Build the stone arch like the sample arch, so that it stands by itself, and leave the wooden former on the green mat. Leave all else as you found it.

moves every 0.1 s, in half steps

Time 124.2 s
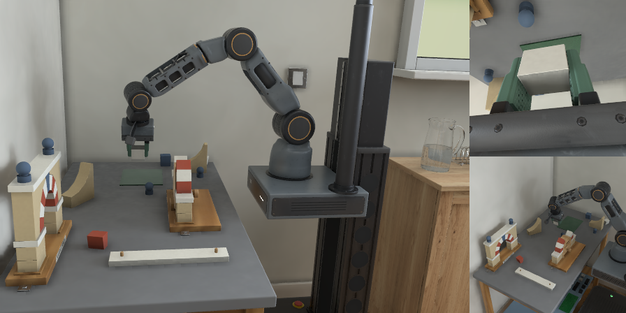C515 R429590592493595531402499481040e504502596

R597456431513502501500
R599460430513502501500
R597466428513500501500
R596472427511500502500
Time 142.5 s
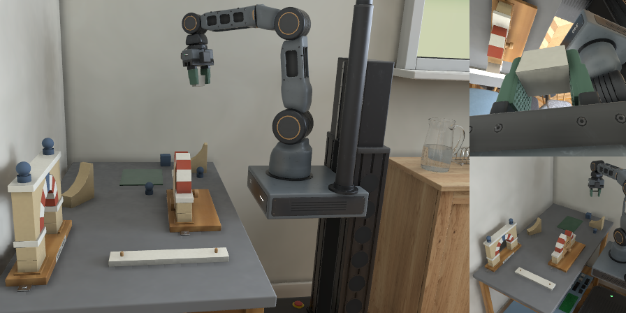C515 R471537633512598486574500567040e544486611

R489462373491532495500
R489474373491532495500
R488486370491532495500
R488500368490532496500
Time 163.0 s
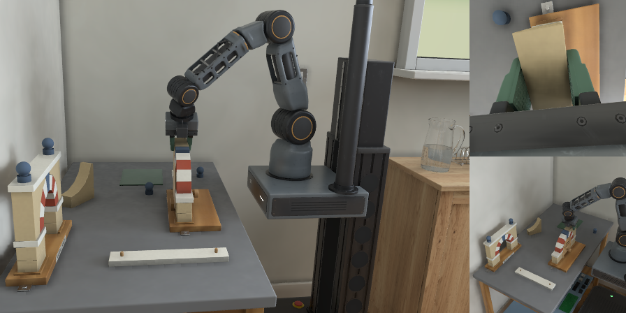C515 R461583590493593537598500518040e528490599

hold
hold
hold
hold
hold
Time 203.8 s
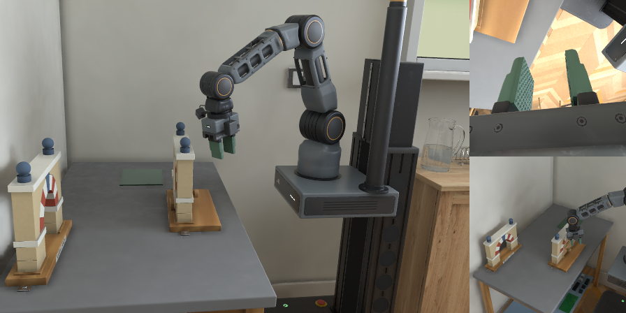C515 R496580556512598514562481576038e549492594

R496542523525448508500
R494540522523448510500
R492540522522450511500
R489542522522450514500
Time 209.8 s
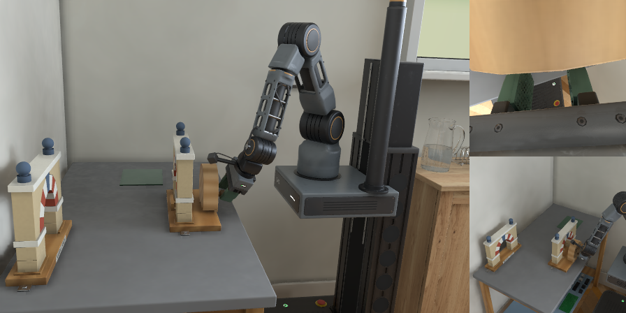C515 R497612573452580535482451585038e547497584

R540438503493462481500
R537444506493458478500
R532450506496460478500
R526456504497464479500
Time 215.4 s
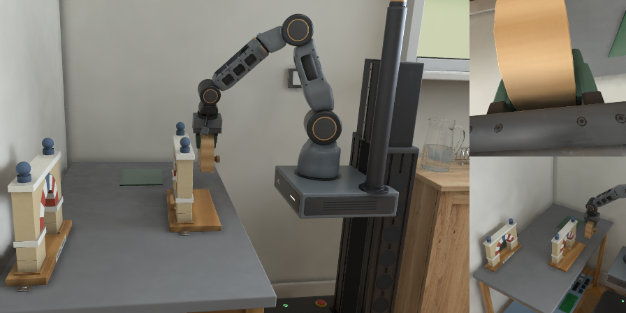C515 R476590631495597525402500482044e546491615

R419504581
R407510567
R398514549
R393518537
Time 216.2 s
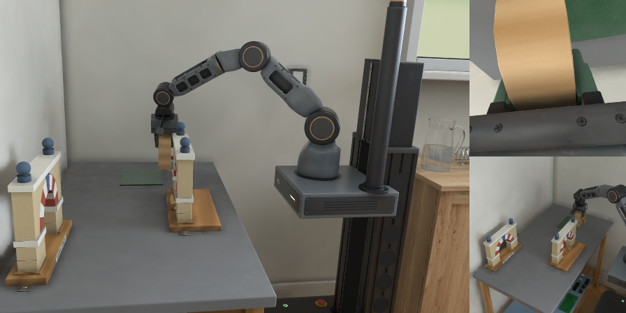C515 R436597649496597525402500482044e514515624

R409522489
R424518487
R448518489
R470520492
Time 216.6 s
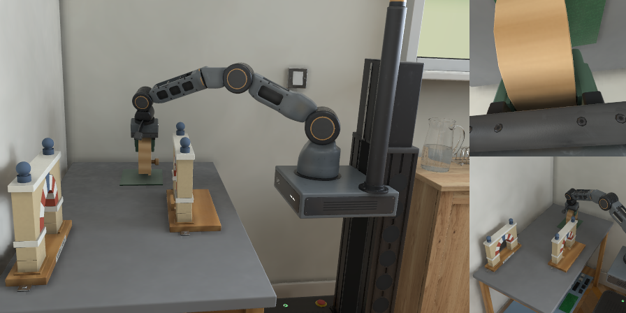C515 R420601647495597525402500482044e503532623

R487512497
hold
hold
hold
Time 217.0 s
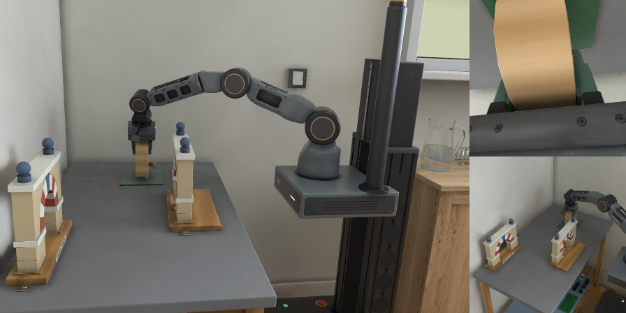C515 R419603647495597525402500482044e502534623

R498504499
R498510499
R500514500
R500510500
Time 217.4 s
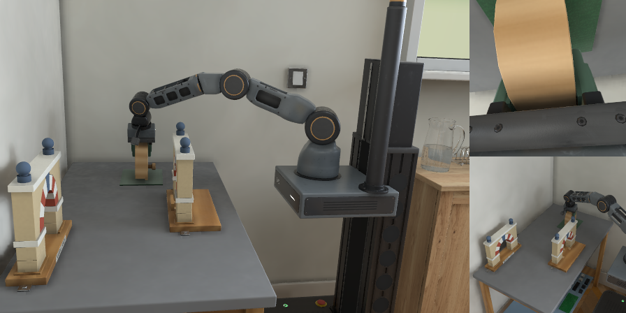C515 R418606647495597525402500482044e502535623

R500506500
R500504500498500499522
hold
hold
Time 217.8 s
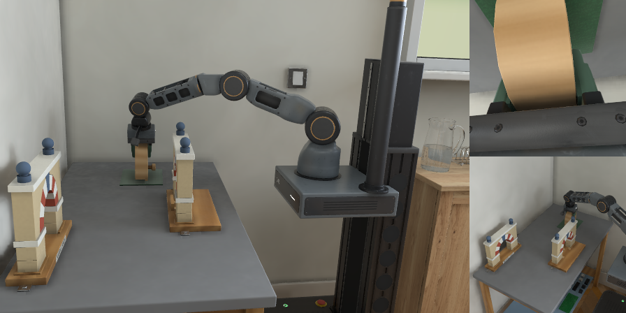C515 R418606647495597525402500482044e501536624

hold
hold
hold
hold
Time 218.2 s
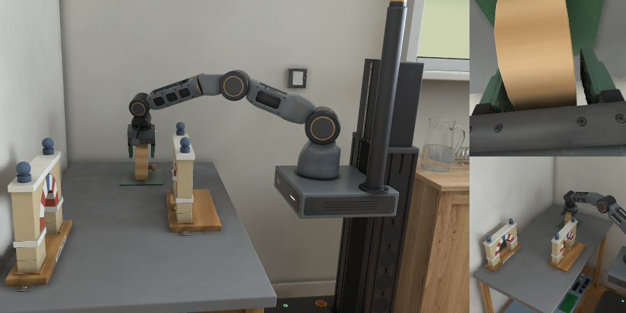C515 R418606647496597524402500482066e501536624

hold
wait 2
R501478496
R501454493
R502430489
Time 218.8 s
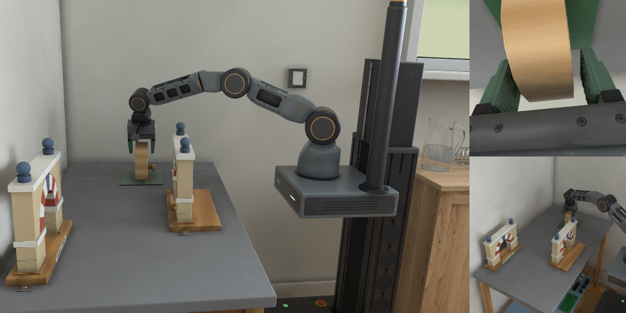C515 R419600646496597524402500482066e502534623

R502420486
R502418486
R503426487
R504438490
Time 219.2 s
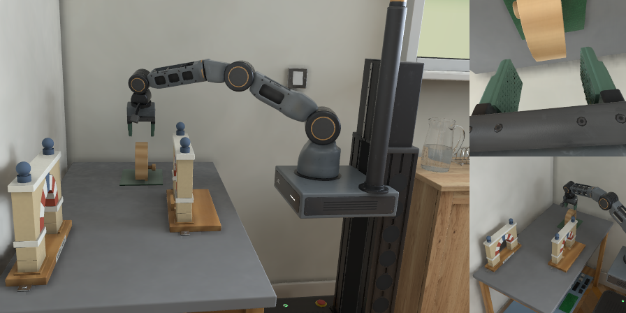C515 R419584643495597524402500482066e505529622

R502452491
R500474497
R500492500
hold
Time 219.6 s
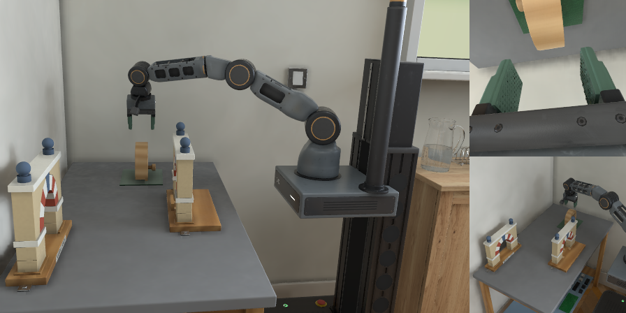C515 R419579643496597524402500481066e505527621

R500500500
hold
hold
hold
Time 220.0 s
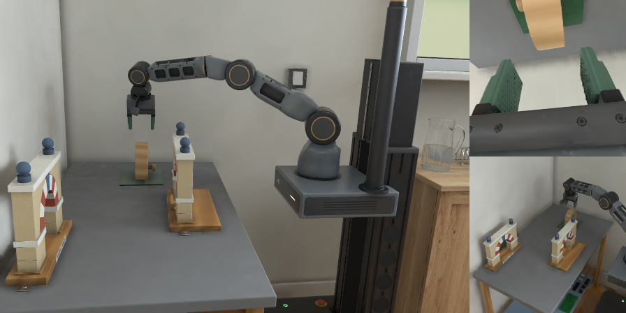C515 R419579643496597524402500482066e505527621

hold
hold
hold
hold
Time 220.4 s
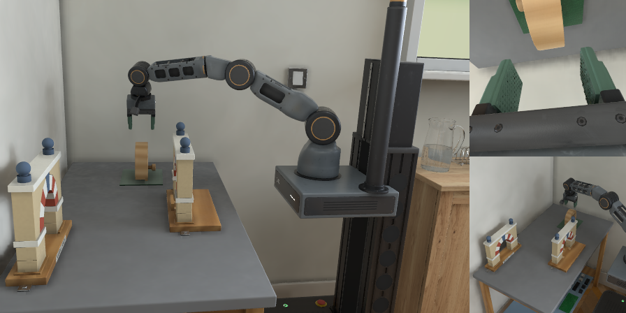C515 R419579643496597524402500482066e505527621

done
